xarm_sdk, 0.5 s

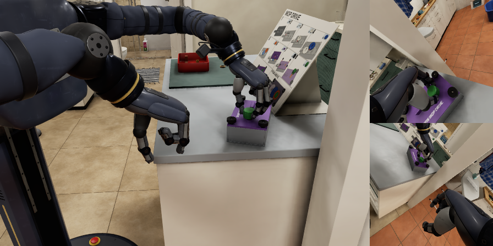R 452 -107 1006, 0 0 -100, 69 72 0, 27, tips 15 17 124, 15 75 125, 6 43 74, -10 41 66, -21 39 59. L 547 210 955, 1 0 -100, -96 27 -1, 21, tips 15 -27 124, 22 -62 126, 5 -63 125, -10 -43 56, -22 -42 51. Base. Camera 656 -509 1286, -34 83 -45, 93 36 -4
right.set_servo_cartesian([451.6, -107.0, 1005.5, 179.9, 0.1, 136.1])
right.set_gripper_position(237)
right.move_thumb(15.3, 17.5, 124.4)
right.move_index(15.2, 75.4, 125.2)
right.move_middle(6.5, 43.1, 73.7)
right.move_ring(-9.8, 40.6, 65.6)
right.move_little(-21.5, 39.3, 59.5)
left.set_servo_cartesian([547.4, 210.2, 955.2, -179.6, 0.1, -105.8])
left.set_gripper_position(183)
left.move_thumb(15.0, -26.8, 124.1)
left.move_index(22.3, -62.2, 125.8)
left.move_middle(5.5, -62.7, 125.0)
left.move_ring(-10.4, -43.3, 55.7)
left.move_little(-21.7, -41.5, 51.1)
base.move(0.0, 0.0, 0.0)

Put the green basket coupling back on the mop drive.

right.set_servo_cartesian([451.5, -106.7, 1005.9, 179.9, 0.2, 136.1])
right.set_gripper_position(235)
right.move_thumb(15.2, 17.6, 124.4)
right.move_index(15.2, 75.2, 125.2)
right.move_middle(6.5, 43.4, 73.5)
right.move_little(-21.1, 38.5, 58.9)
left.set_servo_cartesian([547.1, 211.1, 956.8, -179.8, 0.1, -105.8])
left.set_gripper_position(48)
left.move_thumb(18.0, -62.8, 109.1)
left.move_index(20.0, -41.3, 117.6)
left.move_middle(5.2, -45.3, 116.9)
left.move_ring(-10.6, -43.0, 55.6)
left.move_little(-21.3, -41.5, 51.2)
base.move(0.0, -0.2, 0.0)
